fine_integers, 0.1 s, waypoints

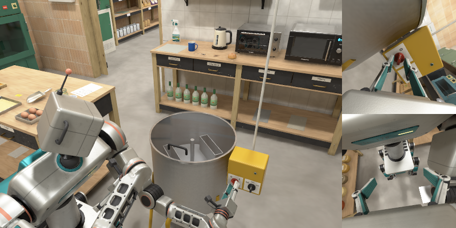R 375 21 923, -64 0 -77, 0 100 0, 144. L 791 441 769, -1 100 0, 69 1 72, 34. Camera 973 -504 1748, -41 75 -51, 89 46 -3
37460,2053,92280,-17,-24419,-11,14390,79101,44089,76888,-7057,-17735,-17666,3392

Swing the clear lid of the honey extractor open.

37504,2086,92340,-11,-24320,13,14389,78135,40623,77427,-8215,-18028,-17831,3395
